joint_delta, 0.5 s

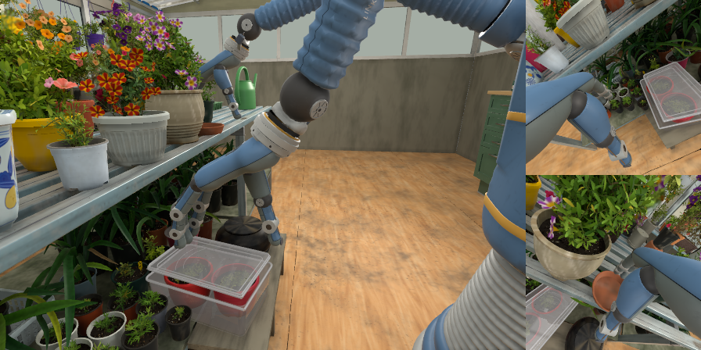R joints 119 10 7 50 -13 -33 3, 971 -369 618, -2 0 -100, 100 -6 -2, 154, tips 26 -18 196, 37 167 199, 7 168 200, -22 168 193. L joints 123 -5 14 95 55 17 -50, 774 119 417, 0 0 -100, -100 0 0, 154, tips 26 17 196, 37 -167 198, 7 -168 200, -22 -169 194. Torso joints 54. Camera 620 641 712, 16 -94 -30, -99 -16 -1

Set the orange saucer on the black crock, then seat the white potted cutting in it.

R438497517383506464483500t500500500i500500500m500500500r500500500 L501500499501502497499500
